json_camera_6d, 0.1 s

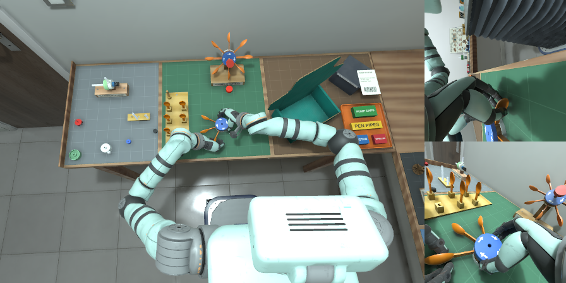R 46 -76 993, -36 39 85, -39 -89 25, 49, tips 11 8 104, 18 70 105, 3 69 106. L 13 -3 985, 23 -30 92, -90 -43 9, 13, tips 15 -26 104, 19 -52 106, 3 -51 105. Base. Camera 967, 0 -27 -96
{"right": {"position": [0.046, -0.076, 0.993], "rotation": [-0.849, 0.241, -0.471, -0.388, -0.888, 0.245], "gripper": 0.049, "thumb": [0.011, 0.008, 0.104], "index": [0.018, 0.070, 0.105], "middle": [0.003, 0.069, 0.106]}, "left": {"position": [0.013, -0.003, 0.985], "rotation": [-0.370, 0.851, 0.372, -0.899, -0.429, 0.087], "gripper": 0.013, "thumb": [0.015, -0.026, 0.104], "index": [0.019, -0.052, 0.106], "middle": [0.003, -0.051, 0.105]}, "base": [0.000, 0.000, 0.000]}

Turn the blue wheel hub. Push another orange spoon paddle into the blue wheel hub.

{"right": {"position": [0.046, -0.076, 0.993], "rotation": [-0.849, 0.241, -0.471, -0.388, -0.888, 0.245], "gripper": 0.033, "thumb": [0.011, 0.021, 0.103], "index": [0.018, 0.062, 0.105], "middle": [0.003, 0.063, 0.105]}, "left": {"position": [0.007, 0.003, 0.967], "rotation": [-0.358, 0.859, 0.366, -0.903, -0.418, 0.098], "gripper": 0.024, "thumb": [0.013, -0.022, 0.105], "index": [0.018, -0.057, 0.105], "middle": [0.003, -0.056, 0.105]}, "base": [0.000, 0.000, 0.000]}
